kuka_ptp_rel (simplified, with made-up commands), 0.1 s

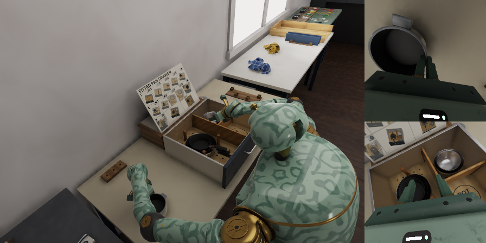R joints 54 71 -49 123 58 -86 -88, 552 -380 949, 71 -19 -67, -26 -97 0, 52. L joints 75 20 -73 58 97 -100 -25, 609 175 773, 0 -1 -100, 100 -3 0, 6. Torso joints 271. Base. Camera 16 509 1768, 52 -58 -63, -79 -61 -8

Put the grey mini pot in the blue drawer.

R: PTP_REL {A1 0.01, A2 -0.01, A3 0.00, A4 0.04, A5 0.01, A6 -0.06, A7 0.04}
L: PTP_REL {A1 0.02, A2 0.11, A3 0.01, A4 0.21, A5 0.08, A6 -0.10, A7 0.13}
L: GRIP(0.0)
